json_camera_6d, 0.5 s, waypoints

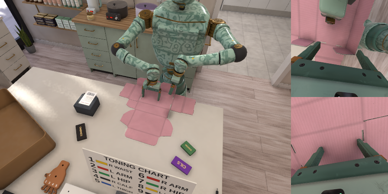R 37 1 1218, -5 78 62, -95 -23 21, 101. L 179 -68 1153, -15 62 77, 33 -70 63, 110. Base. Camera 938, -1 -65 -76
{"right": {"position": [0.037, 0.001, 1.218], "rotation": [-0.303, 0.577, -0.759, -0.952, -0.227, 0.207], "gripper": 0.101}, "left": {"position": [0.179, -0.068, 1.153], "rotation": [-0.932, -0.349, 0.101, 0.330, -0.701, 0.632], "gripper": 0.110}, "base": [0.000, 0.000, 0.000]}

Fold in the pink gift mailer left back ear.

{"right": {"position": [0.037, 0.008, 1.230], "rotation": [-0.291, 0.588, -0.755, -0.955, -0.221, 0.196], "gripper": 0.102}, "left": {"position": [0.165, 0.022, 1.080], "rotation": [-0.936, -0.278, 0.214, 0.351, -0.736, 0.579], "gripper": 0.110}, "base": [0.000, 0.000, 0.000]}
